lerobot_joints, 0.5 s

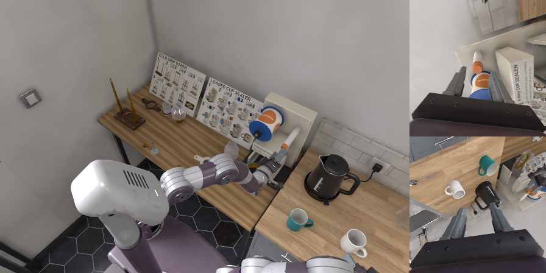R joints 62 20 19 101 -119 -56 80, 390 -457 388, 66 31 -69, -5 93 38, 52. L joints -29 59 20 74 32 -67 48, 681 -32 330, 100 0 -1, 0 48 -88, 50. Torso joints 917. Base. Camera -106 -234 1352, 49 40 -77, 63 -78 -1
{"right_j1.pos": 61.8, "right_j2.pos": 20.3, "right_j3.pos": 19.0, "right_j4.pos": 101.2, "right_j5.pos": -119.2, "right_j6.pos": -56.4, "right_j7.pos": 80.5, "right_grip.pos": 56, "left_j1.pos": -28.9, "left_j2.pos": 59.1, "left_j3.pos": 19.7, "left_j4.pos": 74.4, "left_j5.pos": 31.6, "left_j6.pos": -66.5, "left_j7.pos": 48.0, "left_grip.pos": 53, "t1.pos": 917.4, "forward.pos": 0.0, "left.pos": 0.0, "turn_left.pos": 0.0}

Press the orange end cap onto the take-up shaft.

{"right_j1.pos": 61.6, "right_j2.pos": 20.3, "right_j3.pos": 19.0, "right_j4.pos": 101.2, "right_j5.pos": -119.2, "right_j6.pos": -56.3, "right_j7.pos": 80.6, "right_grip.pos": 56, "left_j1.pos": -34.5, "left_j2.pos": 49.5, "left_j3.pos": 27.8, "left_j4.pos": 87.8, "left_j5.pos": 35.4, "left_j6.pos": -77.6, "left_j7.pos": 53.2, "left_grip.pos": 53, "t1.pos": 917.4, "forward.pos": 0.0, "left.pos": 0.0, "turn_left.pos": 0.0}
